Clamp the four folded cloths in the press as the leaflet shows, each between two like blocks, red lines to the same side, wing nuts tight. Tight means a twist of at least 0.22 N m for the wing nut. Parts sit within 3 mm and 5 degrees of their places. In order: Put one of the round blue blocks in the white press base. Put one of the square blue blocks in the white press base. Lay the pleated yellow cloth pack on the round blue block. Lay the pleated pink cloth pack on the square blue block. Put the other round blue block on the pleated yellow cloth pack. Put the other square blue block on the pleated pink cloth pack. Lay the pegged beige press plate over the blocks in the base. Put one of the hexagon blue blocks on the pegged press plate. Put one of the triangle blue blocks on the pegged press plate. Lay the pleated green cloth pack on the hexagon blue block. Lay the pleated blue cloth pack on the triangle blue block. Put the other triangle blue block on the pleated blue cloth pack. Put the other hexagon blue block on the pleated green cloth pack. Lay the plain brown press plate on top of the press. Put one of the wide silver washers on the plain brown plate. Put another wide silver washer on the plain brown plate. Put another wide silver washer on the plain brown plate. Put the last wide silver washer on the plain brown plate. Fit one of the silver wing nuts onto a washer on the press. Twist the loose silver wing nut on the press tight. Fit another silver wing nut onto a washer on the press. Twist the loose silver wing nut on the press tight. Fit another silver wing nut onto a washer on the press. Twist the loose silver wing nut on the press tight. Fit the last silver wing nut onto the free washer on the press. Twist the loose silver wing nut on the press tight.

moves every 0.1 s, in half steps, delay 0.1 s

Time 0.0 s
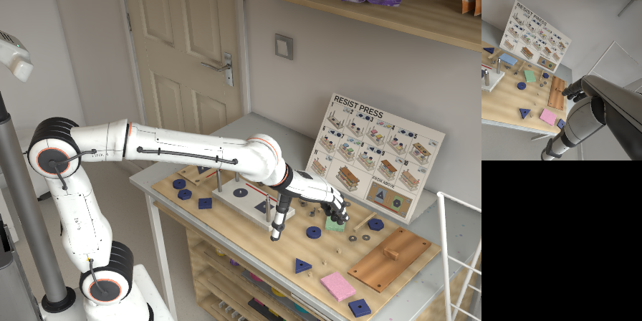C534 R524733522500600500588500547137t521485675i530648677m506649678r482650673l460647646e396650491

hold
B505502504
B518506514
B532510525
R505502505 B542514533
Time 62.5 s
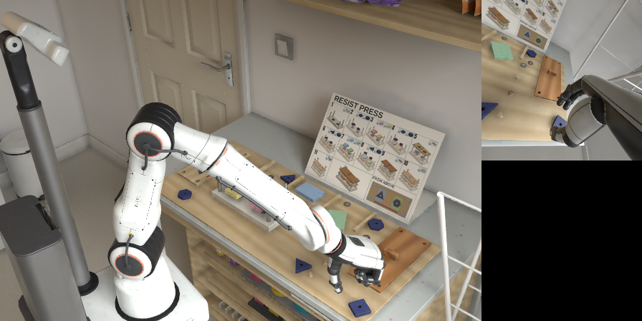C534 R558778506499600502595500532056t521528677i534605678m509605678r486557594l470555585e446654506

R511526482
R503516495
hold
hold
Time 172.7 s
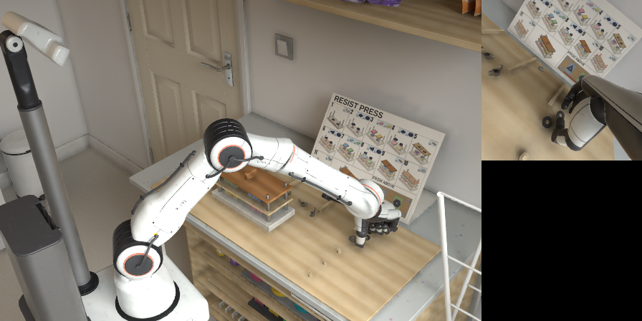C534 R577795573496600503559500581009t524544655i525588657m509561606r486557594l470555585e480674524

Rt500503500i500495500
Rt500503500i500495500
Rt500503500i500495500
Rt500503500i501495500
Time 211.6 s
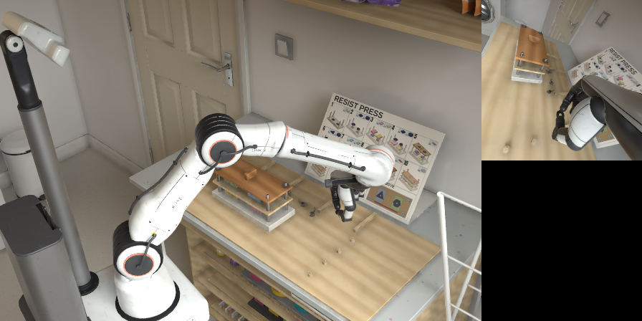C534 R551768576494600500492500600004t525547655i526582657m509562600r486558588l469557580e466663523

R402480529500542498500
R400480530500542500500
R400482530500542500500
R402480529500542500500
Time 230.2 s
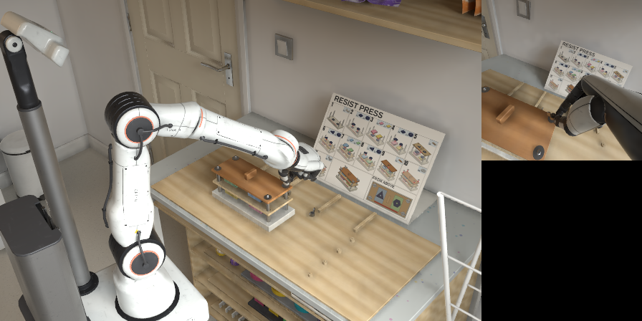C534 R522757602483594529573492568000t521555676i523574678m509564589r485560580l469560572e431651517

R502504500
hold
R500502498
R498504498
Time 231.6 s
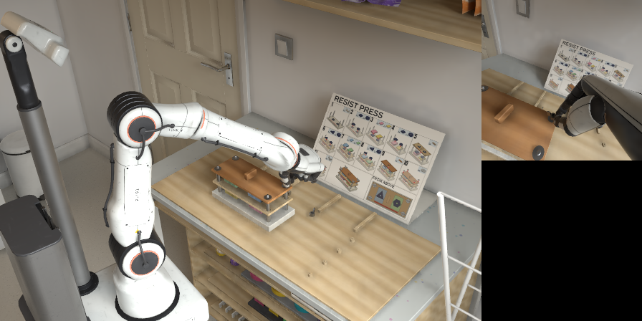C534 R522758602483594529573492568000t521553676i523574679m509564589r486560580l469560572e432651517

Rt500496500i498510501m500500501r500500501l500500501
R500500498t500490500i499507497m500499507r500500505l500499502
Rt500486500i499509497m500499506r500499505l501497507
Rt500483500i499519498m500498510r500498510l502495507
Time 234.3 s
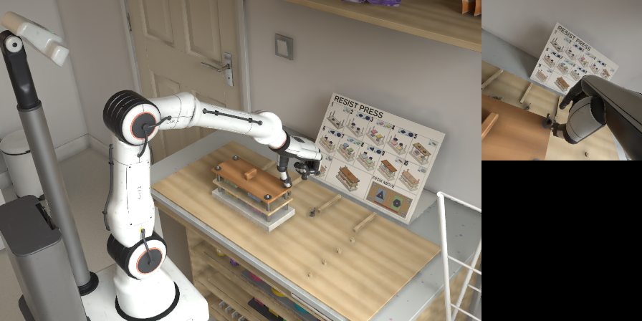C534 R522759605500600502585499553024t518536676i522600678m509562605r486557594l470555585e428650519

R472500548494508499500t501495500
R503502552496508501500t503496500
R530500545500508500500t504499500
R548500518500508502500t505501500
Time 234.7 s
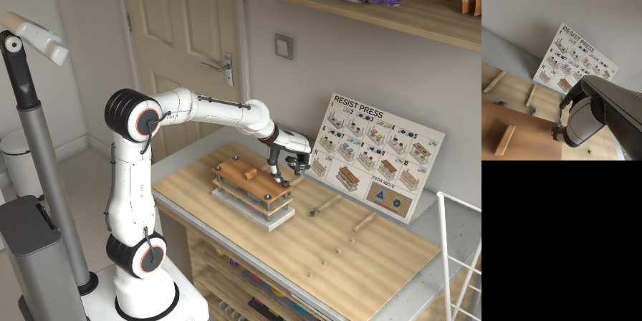C534 R523759614501600500588499548032t519528677i522600678m509562605r486557594l470555585e432652525

R554498486500508502500t504504500
R541498458502508500500t502505500
R516498440502508498500t498506500
R484500442502506498500t496505500
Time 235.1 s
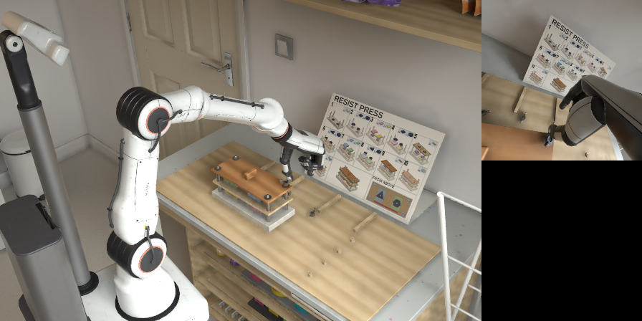C534 R532759608500600500591500542026t527534677i522600678m509562605r486557594l470555585e434652525

R458502457500506498500t494501500
R445502485498508498500t495497500
R446500517498508500500t497495500
R467500542498508502500t500494500
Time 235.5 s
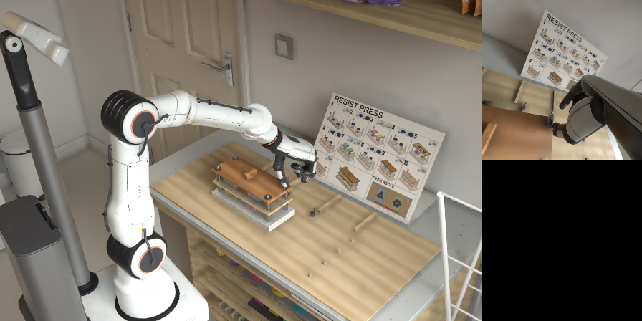C534 R523759604501600500593499537023t519537676i522600678m509562605r486557594l470555585e428650520

R493500554500508502500t501495501
R524500545500508500500t503497501
R547500526500508500500t504500501
R554500495500508500500t505503500
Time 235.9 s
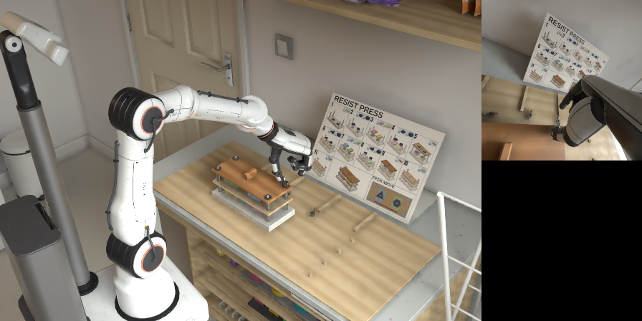C534 R526759613500600500595500531033t520527677i522600678m509562605r486557594l470555585e434652527

R547498465502508500500t503505499
R519498444502508500500t501506499
R491498437500508498500t498506499
R463500452500508498500t496503500
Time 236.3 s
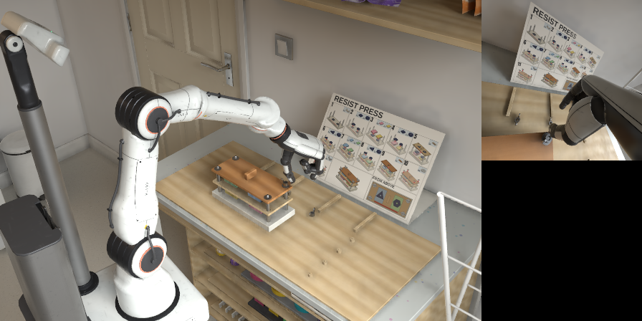C534 R531759604500600500597500525024t526536676i522600678m509562605r486557594l470555585e433652525

R445500477500506498500t495499500
R445502512498506500500t496496500
R460500539498508500500t498494501
R489500553498508500500t500494501
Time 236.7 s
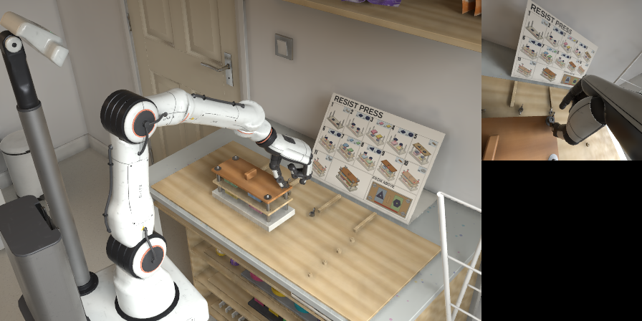C534 R522759605501600500598499519024t518536676i522600678m509562605r486557594l470555585e429651522

R519500551500508502500t502495501
R544500529500508502500t503498500
R555500503500508500500t504501500
R545498470502508500500t504504500
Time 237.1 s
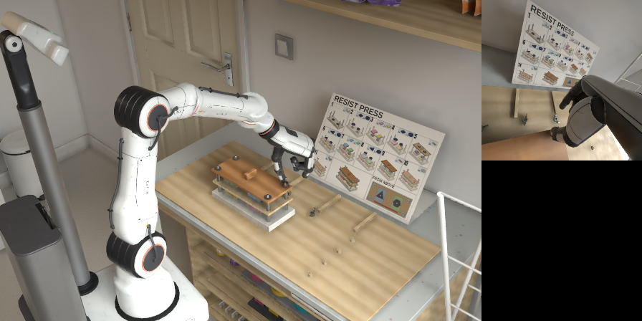C534 R530759611500600499599500512033t522527677i522600678m509562605r486557594l470555585e435653530

R529498446502508500500t502506499
R498498440502508498500t499507499
R468498445500508498500t496505499
R448500470498508498500t495501500
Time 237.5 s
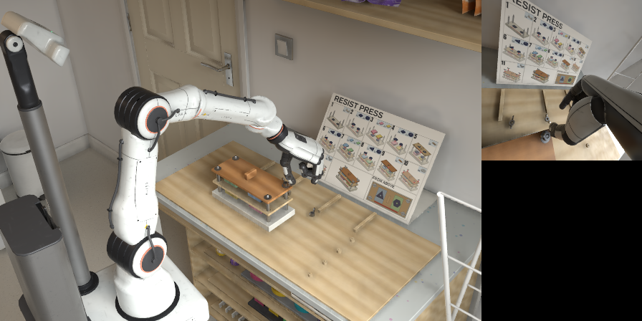C534 R530759601500600501600500506023t525537676i522600678m509562605r486557594l470555585e432652525

R441502502498508500500t495497501
R461502533498506500500t497495501
R486500547500506500500t499495501
R498500537500506502500t501495501
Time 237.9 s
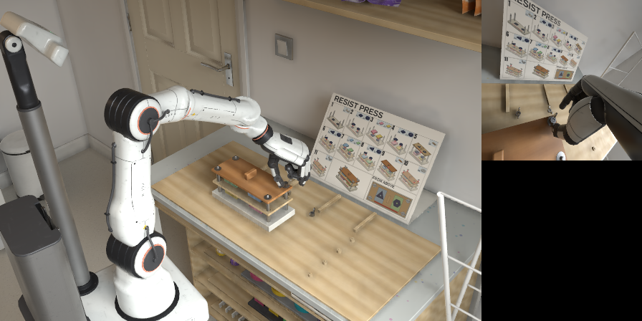C534 R522759606501600500600499500027t517533676i522600678m509562605r486557594l470555585e431652526

R499500516
R499498504500500500500t505499500
Rt506500500
Rt505503500i500498500
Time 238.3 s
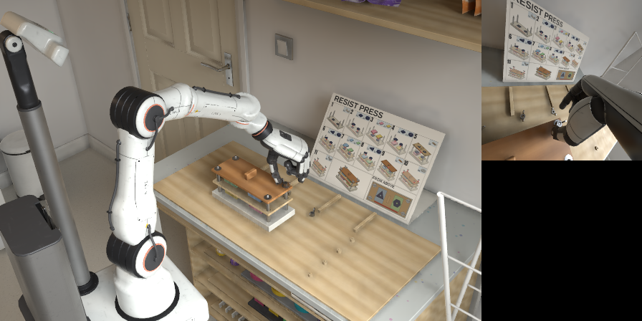C534 R522759607500600500600500500030t520529677i522600678m509562605r486557594l470555585e432652528

R495500495t503503500i500492500
R488502490i500488500
R481504487i501487500
R481504487t500508499i500496499m500500499r500500499l500500499
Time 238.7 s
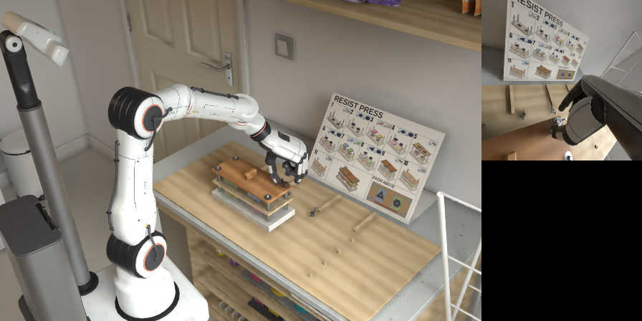C534 R520760606501600500600499500022t522532677i522589678m509562605r486557594l470555585e430652526

R488500490500508500500t501518497i502490496m500500496r500500496l500501497
R497500492500520500500t501525494i503483493m500499495r500500496l501500496
R500500498500534500500t502523493i503481493m500500495r500500496l501501496
R498500498500546502500t501515495m500500495r500500496l501501496
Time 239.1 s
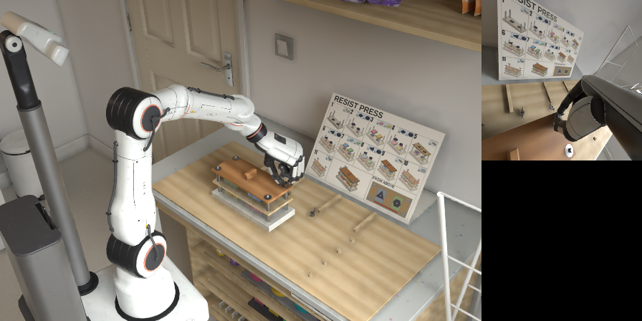C534 R519760605501600501599499485000t522550674i524581675m509561601r486557590l470556581e431652528

R498500498498550502500i502484495m500500495r500500496
R498500498498552502500t502514496m500500496r500501496l501501497
R498500498498552500500t502516495i502483494m500500496r500501496l500501497
R498502498498552500500t503517495i503482493m500500496r499501496l500501497
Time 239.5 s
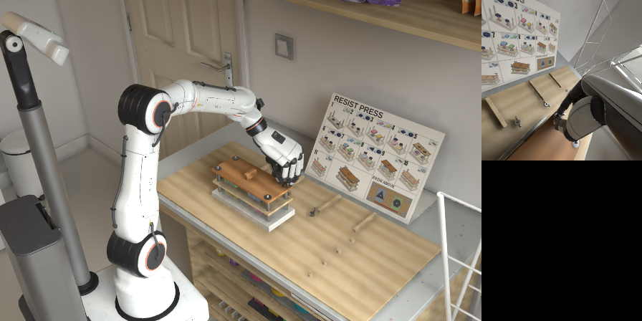C534 R519760605501600501584499445000t521550674i523580676m509562594r486558584l470558576e436655537

R498502498498552502500t503518495m500500496r499501496l500501497
R498502498498552502500i503482494m500501496l500501497
R498502498498552502500r500502498
R498504498500552502500t504517495m500502498r500502498
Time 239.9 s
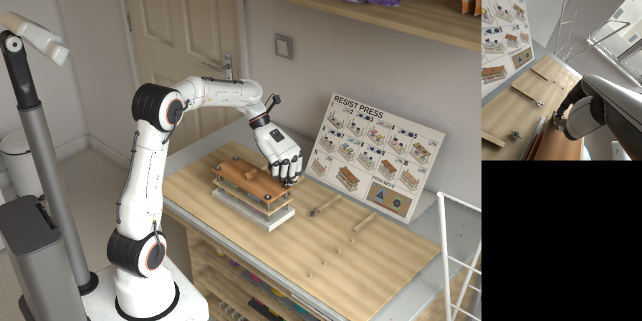C534 R519760605501600500556499417000t520551675i523580677m510563590r486559581l469559573e442660546

R498504498500552502500t504514495i502485494
R498504498500552502500t505512496i502487495r499502499
R498504500500552502500t505510497i502490496
R498504500501554504500i502491497
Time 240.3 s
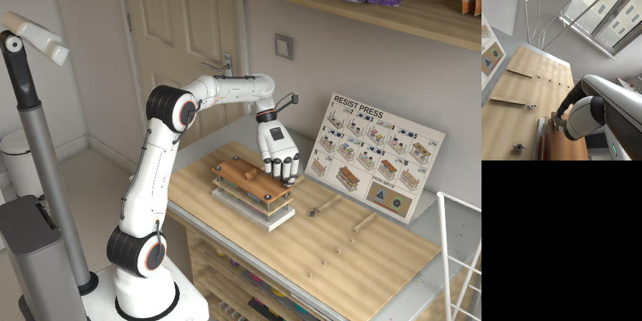C534 R519760605502600500526500403001t519550675i523580676m510564589r485561580l469559572e448666554

R500504500501552504500t506510497i501490496
R500504498500552502500t504507498i500491497
R498502498500552502500t505506499i500492498m499499501r500499501l500500501
R498502498500554502500m499499502r500499502
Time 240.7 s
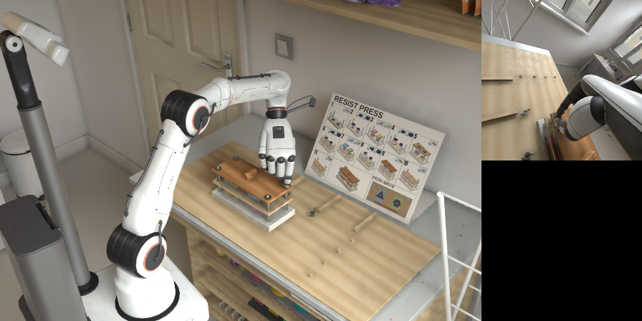C534 R519760605501600499482500402002t516549675i523581677m509564590r485560580l469559573e456672559

R498504500502554502500t506508499i501491498m500499503l501499502
R496504501502552502500r500500502
R496504501503554504500t508509498i501490497r500500501
R496504501503552504500t509510498i501489497
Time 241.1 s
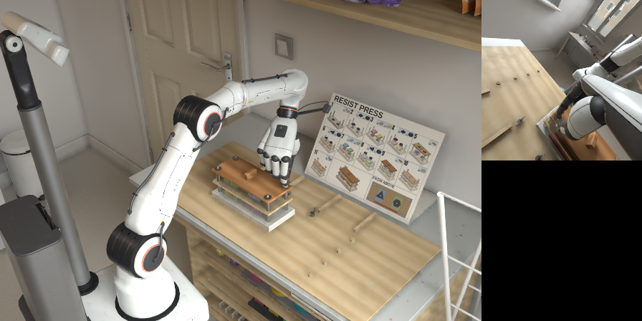C534 R519760604501600499451500413002t513549675i524580677m509563592r486560582l469558575e462678560

R496504503502536502500t509508499i500492498m500501499r500501498l500501499
R496504503502516502500t510506499i500494498m500501498l500501498
Rt511504500i500496499r500501498
Rt510502500i499497499m500499500r500499500l501500500
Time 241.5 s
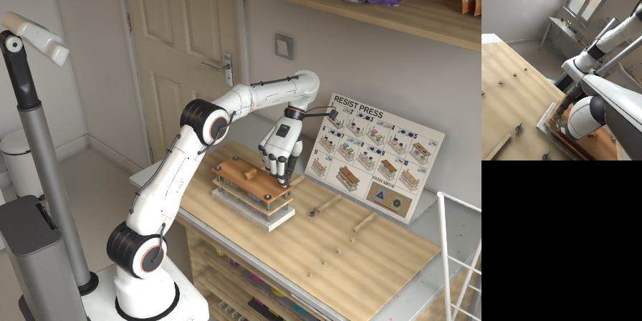C534 R519760604501600500438500421002t511549675i524580678m510564591r486561581l469559573e465679560

Rt510502501i499498500m500499502r500499502l501499502
R498502500500486502500t510501501i499499500m500500503l501498503
R498498498500468500500t510500501i498503500m500500503r500496505l501498505
R500498498500458498500t510498501i498506500m499499510r500498508l500499504
R500498498500458500500m499499506r500499505l501499508
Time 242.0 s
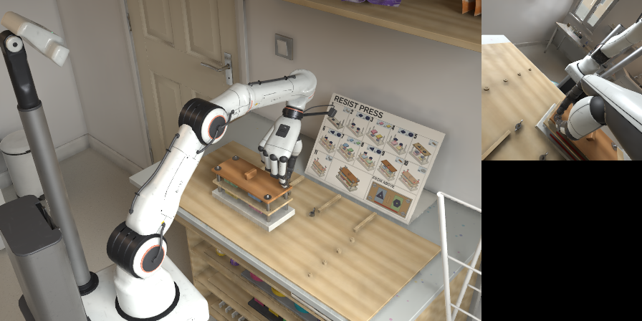C534 R519760604501600500452500412003t514548676i523581678m510563594r486557585l469557577e461677560

R500496498500466500500t508498501i498506501r500500503l501499506
R501496496500474500500t507499501m500500503r500500503l501499504
R503486495500482500500t506499501m500500503l500500502
R507474495500486498500i500500499m500500503r500500503
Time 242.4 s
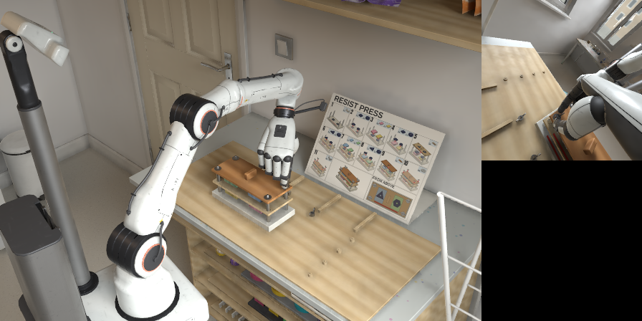C534 R519759604500600500475500403009t520545677i522588678m509562601r486557591l470555584e458674559

R521470492500478498500t505502500i500499500m500500503
R538472485500464500500i501499500m499500503r500500502
R553480481500452500500t500502499
R559492480500448500500t497501500
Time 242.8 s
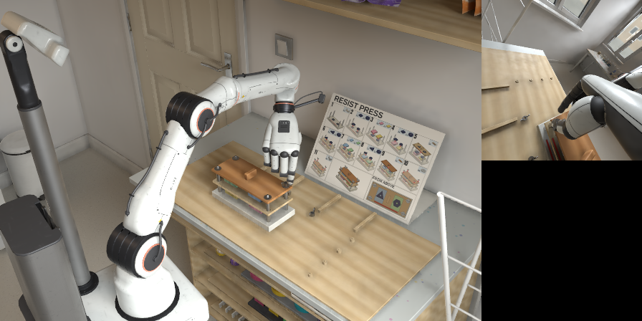C534 R527753602500600500502500400007t525546677i523587678m508562605r486557594l469556585e456671556

R554512483500448500500t497500500
R546530484500446498500
R529548489502446498500t499500500
R513558494502446498500
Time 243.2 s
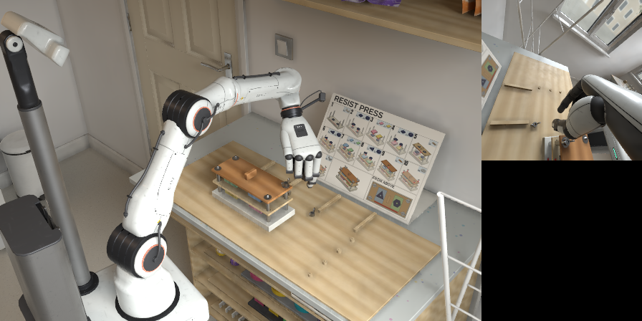C534 R536758599499600499536500407007t522546677i523587678m508562606r486557594l469556585e454667552

R503562495502448498500
R498560498502450498500
R496558499504464497500
R496556499504480497500
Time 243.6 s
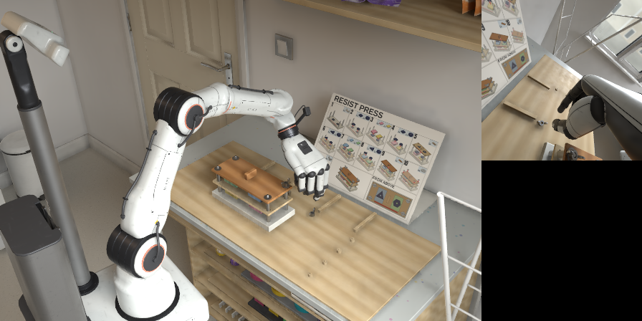C534 R538773599499600499570500429007t522546677i523587678m508562606r486557594l469556585e451664548

R498546498502492498500
R498532498
R497516496
hold
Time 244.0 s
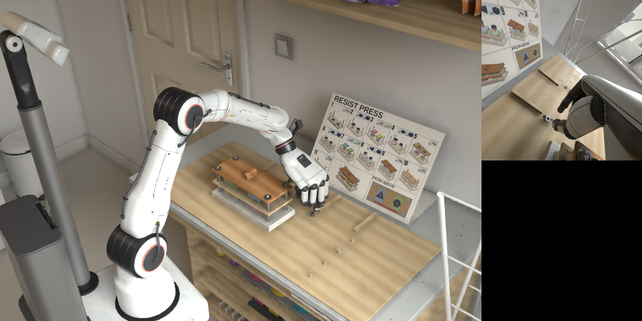C534 R537781599500600500573500431007t522546677i523587678m508562606r486557594l469556585e452665550

hold
hold
hold
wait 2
R500516498
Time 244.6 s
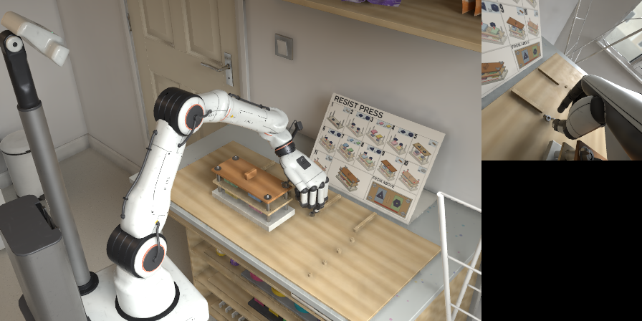C534 R537781599500600500573500431007t522546677i523587678m508562606r486557594l469556585e451665550

R500532498500498500500
R500536498
R500524498
R498512498
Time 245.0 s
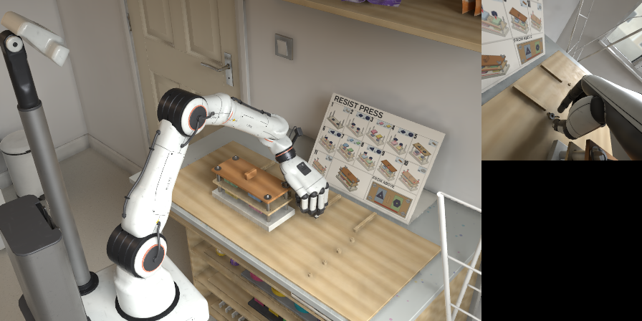C534 R537788599500600500573500432007t522546677i523587678m508562606r486557594l469556585e453667552

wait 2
R499498496
Rt499504500i500497500
Rt500506500i501495500
Rt500506500i501495500
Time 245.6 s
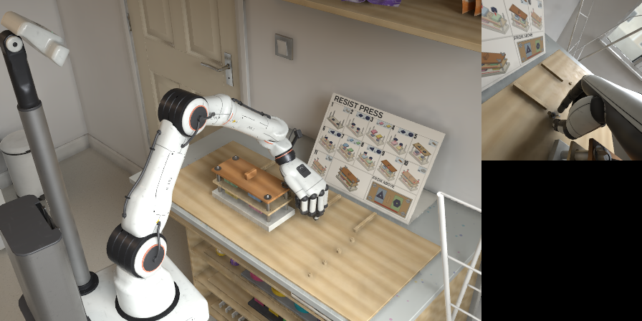C534 R537788599500600500573500432005t521548677i523585678m508562606r486557594l469556585e453667552

Rt500506500i500495500
Rt500506500i500495500
Rt500506500i500495500
Rt500505500i500494500m501500500
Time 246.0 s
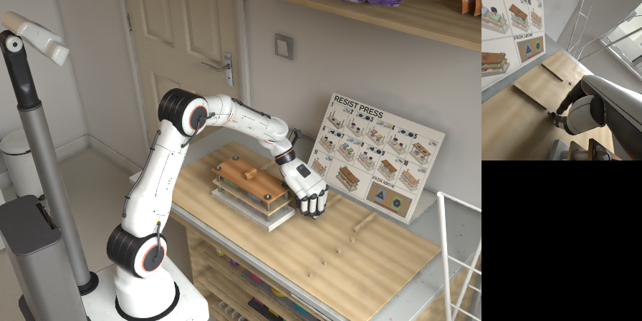C534 R537788599500600500573500432000t521555677i524579679m508562606r486557594l469556585e453667552

Rt500503499i500497499
Rt501508497i501492497m501500497r500500497l501500497
Rt502513495i502488495m500499495r500500496l501501496
Ri502488495r500500496
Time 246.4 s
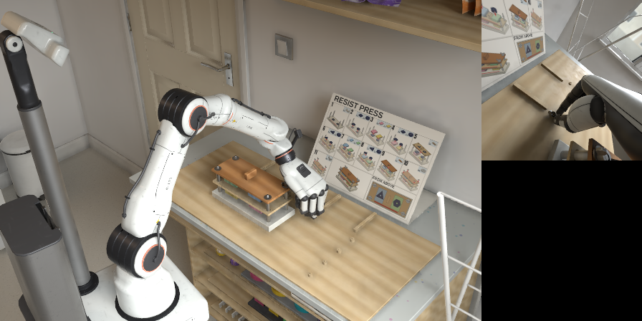C534 R537788599500600500573500432000t521557677i523577679m509562604r486557592l470556583e453667552

R500496498t501513495i502487495m500500495r500500496l501501496
R500478498t501513496m500500495r500500496
R500456498r500501496l501501497
R500426498m500500496r500501496l500501497
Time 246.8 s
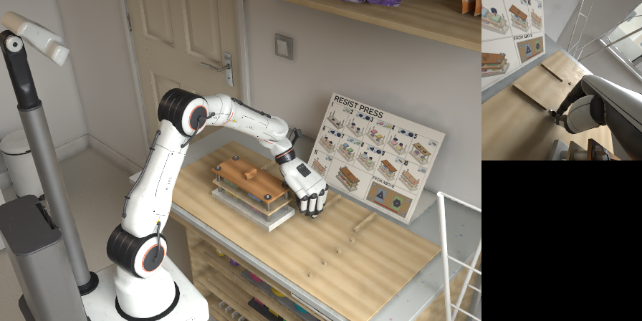C534 R537785599500600500573500432000t521558677i523577678m509562597r486557587l470557579e452665550

R500406498500498500500m500500496r500501496l500501497
R500410498500482500500
R500426498498464500500m500500496r499501497l500501497
R498434498498454500500
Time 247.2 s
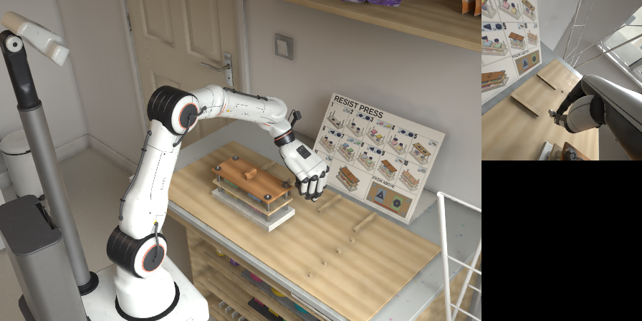C534 R537768599500600500579499439000t521558677i523577678m509562593r486558583l470558575e446659542

R492438503500452498500m500501497r499502498l500501497
R482444513502452498500
R471452521502452498500m500502498r500502498l500500499
R460468529502452498500
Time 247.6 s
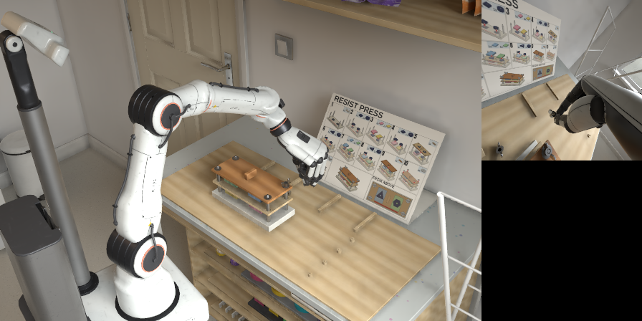C534 R534754602502600499597498476000t521558677i523577678m509563590r486560580l469560572e437654532

R456482536502452498500
R452492539502452500500
R452498539502452500500
R454500538502454500500
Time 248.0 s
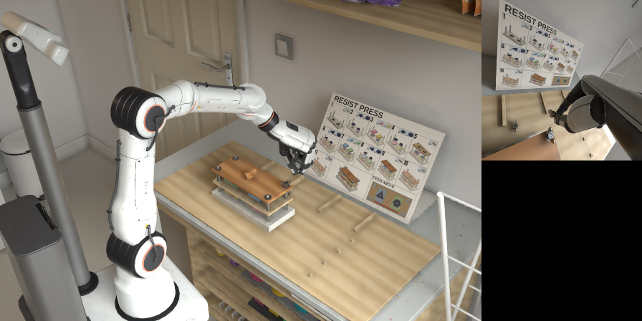C534 R526752609503600499600497508000t521558677i523577678m509564589r486561579l469559572e431651525

R454500538504454499500
R452500539504452499500
R452498537504452501500
R452500539504452501500
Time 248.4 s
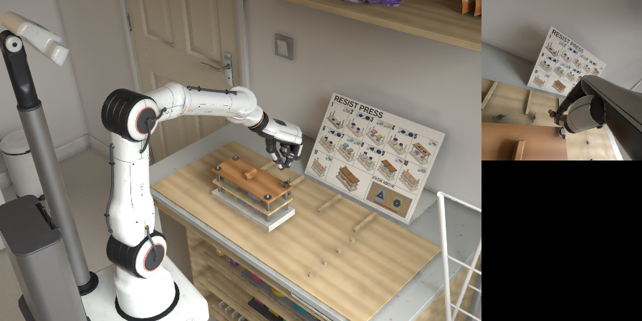C534 R514752620504600501588496547000t521558677i523577678m509564589r486561579l469559572e427651522

R454500538504454501500
R454500538502454502500
R458500536502456502500
R459500533504458501500
